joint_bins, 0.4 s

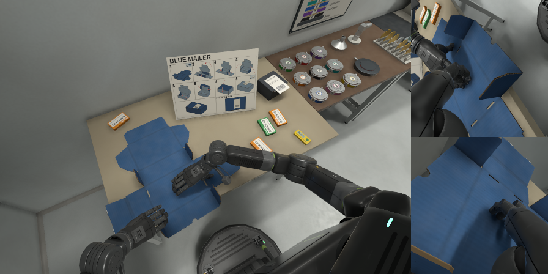R joints 47 11 -61 82 66 -65 -40, 423 80 -3, 1 3 -100, -2 100 3, 96, tips 15 -37 105, 21 130 107, 4 131 108, -13 131 105, -31 125 83. L joints -24 77 15 130 85 -56 -64, 331 317 111, 36 18 -91, -6 98 17, 96, tips 15 36 106, 22 -130 107, 4 -130 108, -13 -131 104, -31 -125 83. Torso joints 280. Base. Camera 156 176 885, 45 -24 -86, -45 -89 1

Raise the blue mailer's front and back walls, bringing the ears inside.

136 132 132 147 129 116 144 255 128 137 137 128 117 137 128 117 136 128 116 137 131 120 136 231 134 31 108 142 121 133 255 128 118 136 128 138 137 128 139 137 128 139 137 131 136 136 128 128 128 128
